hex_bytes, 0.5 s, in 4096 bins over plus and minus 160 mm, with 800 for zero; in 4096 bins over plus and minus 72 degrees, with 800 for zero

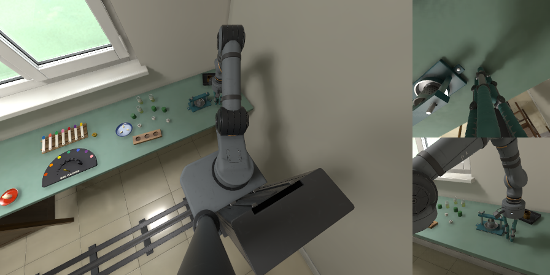R 83 786 663, -1 100 -1, 85 1 52, 16. Base. Camera 800, 0 90 44, 100 0 0

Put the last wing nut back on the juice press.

8028007B3800800800FFF800800800
